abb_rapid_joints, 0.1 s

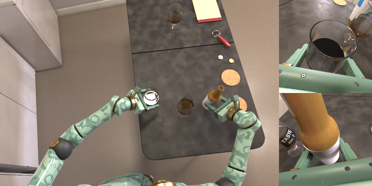R joints -12 51 44 84 -108 84 -82, 409 -596 75, 76 33 -56, 41 -91 1, 59. L joints 70 -19 -76 52 -121 43 -27, 488 -312 74, 19 -80 -56, -97 -23 -1, 81. Torso joints 368. Camera 125 -209 1088, 37 -4 -93, -21 -98 -4
T_ROB_R: MoveAbsJ [-12.3,51.4,43.8,84.4,-107.6,83.8,-82.4], vmax, fine, tool0;
T_ROB_R: g_MoveTo 58.9;
T_ROB_L: MoveAbsJ [69.6,-19.2,-75.9,51.7,-121.4,42.5,-26.9], vmax, fine, tool0;
T_ROB_L: g_MoveTo 80.9;
Set_torso [368.3];

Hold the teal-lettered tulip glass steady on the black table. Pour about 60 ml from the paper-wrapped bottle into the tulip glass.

T_ROB_R: MoveAbsJ [-12.3,51.4,43.7,84.4,-107.7,83.7,-82.4], vmax, fine, tool0;
T_ROB_R: g_MoveTo 48.8;
T_ROB_L: MoveAbsJ [69.5,-19.3,-75.9,51.5,-121.4,42.5,-27.1], vmax, fine, tool0;
T_ROB_L: g_MoveTo 77.0;
